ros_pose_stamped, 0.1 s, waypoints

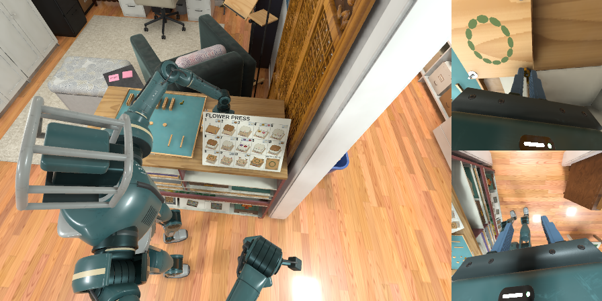R 421 -245 1243, 0 0 -100, -1 -100 0, 58. L 442 492 933, -2 -6 -100, 84 -54 2, 13. Base. Camera 330 -289 1952, 9 51 -85, 99 -15 1
right_pose: {position: {x: 0.4210, y: -0.2448, z: 1.2425}, orientation: {x: -1.000, y: 0.006, z: -0.002, w: 0.002}}
right_gripper: {position: 0.0579}
left_pose: {position: {x: 0.4422, y: 0.4919, z: 0.9327}, orientation: {x: 0.876, y: 0.481, z: -0.025, w: 0.023}}
left_gripper: {position: 0.0130}
base: {forward: 0.0000, left: 0.0000, turn_left: 0.000}

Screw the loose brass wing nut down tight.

right_pose: {position: {x: 0.4210, y: -0.2450, z: 1.2426}, orientation: {x: -1.000, y: 0.006, z: -0.002, w: 0.002}}
left_pose: {position: {x: 0.4426, y: 0.4918, z: 0.9327}, orientation: {x: 0.980, y: 0.194, z: -0.016, w: 0.029}}
left_gripper: {position: 0.0400}
base: {forward: 0.0003, left: 0.0000, turn_left: -0.001}
